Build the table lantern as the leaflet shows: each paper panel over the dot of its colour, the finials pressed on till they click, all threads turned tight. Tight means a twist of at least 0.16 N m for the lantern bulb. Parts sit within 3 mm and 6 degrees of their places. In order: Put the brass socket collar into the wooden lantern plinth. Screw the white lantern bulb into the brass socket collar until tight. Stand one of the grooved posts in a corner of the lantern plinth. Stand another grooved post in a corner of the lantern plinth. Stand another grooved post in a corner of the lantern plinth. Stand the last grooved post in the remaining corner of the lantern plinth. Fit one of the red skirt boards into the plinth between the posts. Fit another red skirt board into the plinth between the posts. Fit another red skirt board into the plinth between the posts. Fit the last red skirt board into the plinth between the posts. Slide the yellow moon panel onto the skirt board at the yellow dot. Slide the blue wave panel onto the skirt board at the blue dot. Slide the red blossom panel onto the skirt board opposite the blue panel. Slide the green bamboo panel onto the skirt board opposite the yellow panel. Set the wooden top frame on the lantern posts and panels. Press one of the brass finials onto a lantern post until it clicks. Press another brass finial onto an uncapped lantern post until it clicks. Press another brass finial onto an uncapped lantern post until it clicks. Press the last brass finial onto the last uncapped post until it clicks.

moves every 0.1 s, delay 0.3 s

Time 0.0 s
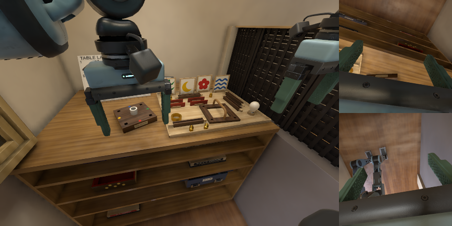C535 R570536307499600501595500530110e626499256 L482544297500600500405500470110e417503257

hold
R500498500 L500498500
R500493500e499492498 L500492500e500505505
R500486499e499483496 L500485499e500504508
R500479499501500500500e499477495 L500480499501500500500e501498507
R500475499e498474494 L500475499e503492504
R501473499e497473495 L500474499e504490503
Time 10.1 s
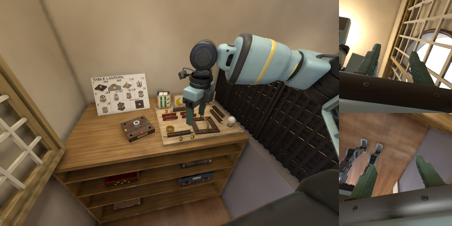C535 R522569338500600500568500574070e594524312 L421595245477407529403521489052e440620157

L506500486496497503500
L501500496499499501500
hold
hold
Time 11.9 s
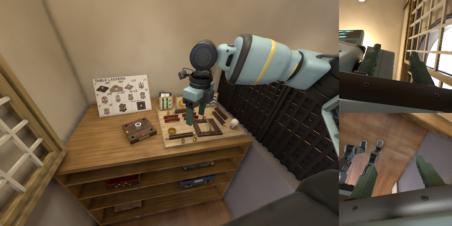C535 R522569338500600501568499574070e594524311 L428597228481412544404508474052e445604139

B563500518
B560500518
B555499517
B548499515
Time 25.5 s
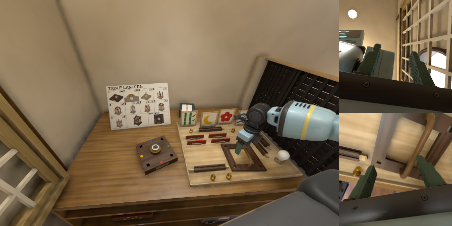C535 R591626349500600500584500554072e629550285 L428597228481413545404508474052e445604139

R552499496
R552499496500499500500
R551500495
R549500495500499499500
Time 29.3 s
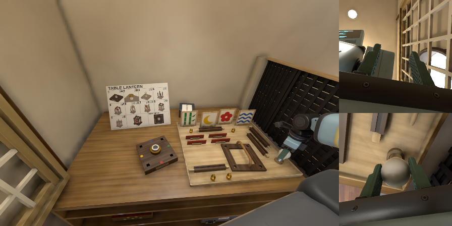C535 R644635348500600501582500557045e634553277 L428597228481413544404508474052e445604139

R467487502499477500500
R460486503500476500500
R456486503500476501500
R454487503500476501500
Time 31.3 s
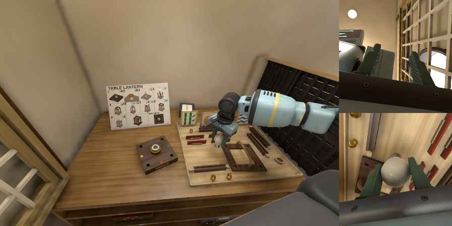C535 R556616354500600500439500579045e613550304 L428597227481413544404508474052e445604139

R453502503500476501500
R454502503500476501500
R454502503500476500500e461500515
R453502503500475500500e459499514
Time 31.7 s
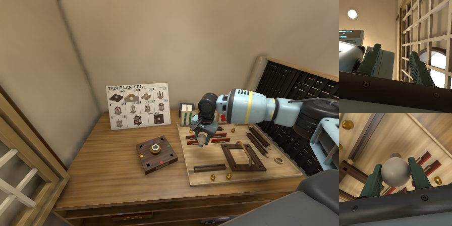C535 R536618355500600500414500552045e599551313 L428597228481413545404508474052e445604139

R453502503500475500500
R454502503500476500500
R454501503501476501500
R454502503500476501500
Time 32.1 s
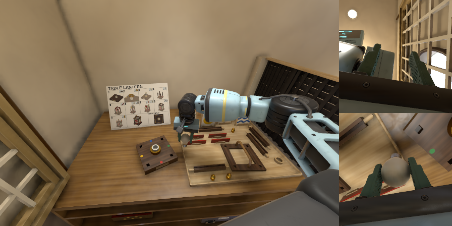C535 R515618357500600500401500517045e582551320 L428597228481413544404508474052e445604139

R455503503500476500500
R458502503500478500500e457501499
R466501502501482500500
R476500501501487501500
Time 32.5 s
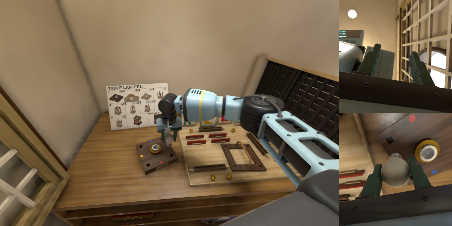C535 R496619358499600500402499481045e563553323 L428597228481413544404508474052e445604139

R488500500500493501500
R497500500500498500500
R500500501
hold
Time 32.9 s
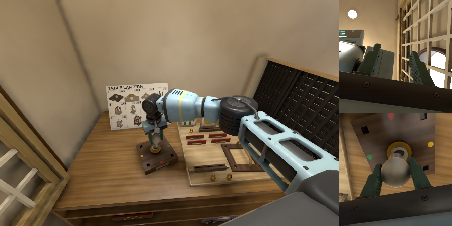C535 R481620359499600501411500455045e548554322 L428597227481413544404508474052e445604139

hold
R500501499
R500502499
R500504500
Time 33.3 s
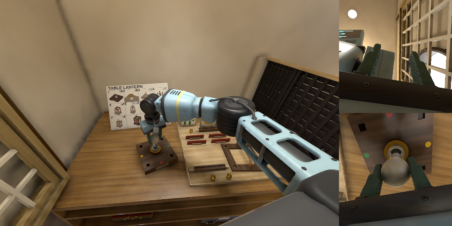C535 R480620359499600501412500453045e546554322 L428597227481413544404508474052e445604139

R500506500
R500506499
R500505499
R500505499
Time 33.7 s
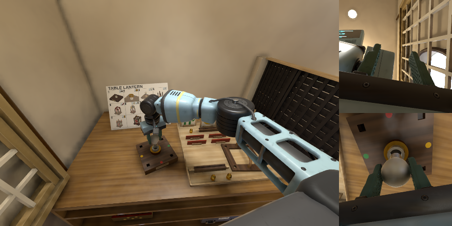C535 R480621359500600501412500453045e546555322 L428597227481413544404508474052e445604139

R500506500
R500506500
R500505500
R500505500
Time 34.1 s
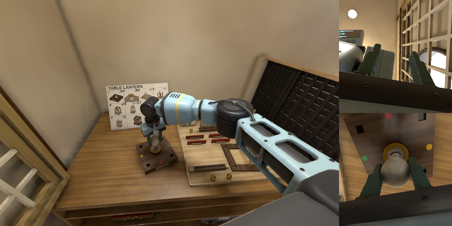C535 R480624358499600500412500453045e546556322 L428597227481413544404508474052e445604139

R500505500
R500505500
R499505500
R499508500
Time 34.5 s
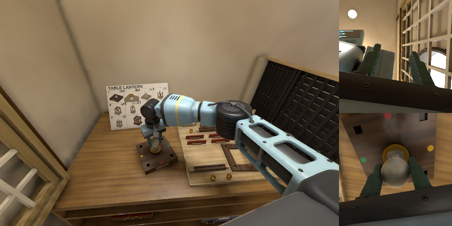C535 R480626358500600501412500453045e546558321 L428597227481413544404508474052e445604139

R499500500
hold
hold
hold
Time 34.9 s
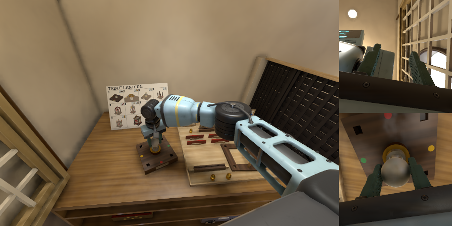C535 R479626359499600501412500453045e545558322 L428597228481412544404508474052e445604139

hold
hold
R499500500500509500500
R499501500500524501500
R499501500500535501500
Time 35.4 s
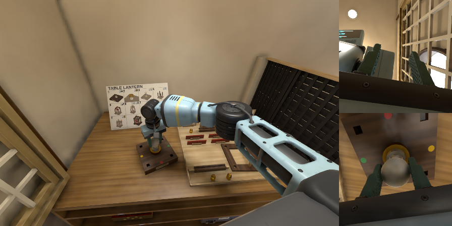C535 R480626359499600501412500453045e546558321 L428597227481413544404508474052e445604139

R499502500500539500500
R499502500500540500500
R500501500500540501500
R500501500500540501500
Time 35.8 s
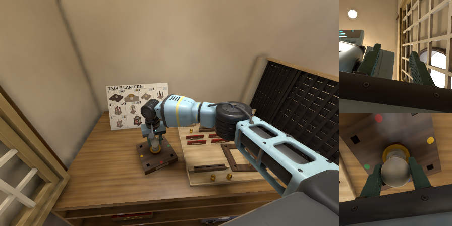C535 R480626359499600500402499482045e546559321 L428597228481412544404508474052e445604139

R500501500500540500500
R500502500500540500500
R501502500500540500500
R501502500500540500500
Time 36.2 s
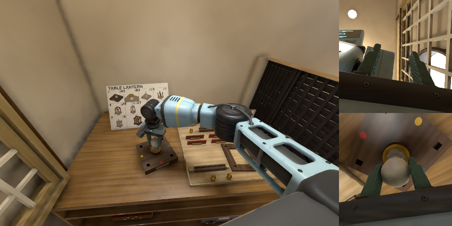C535 R480626358499600500408499540045e546560321 L428597227481413545404508474052e445604139

R501502499501540500500
R502501499501540500500
R502502499501540500500
R502502499501539500500
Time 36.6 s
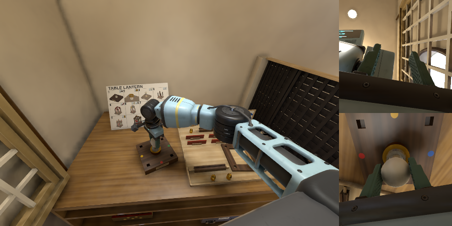C535 R479626359499600500447500585045e546561321 L428597228481413544404508474052e445604139

R502502498501539500500
R502502498501540500500
R502501498501540499500
R502501497500539499500
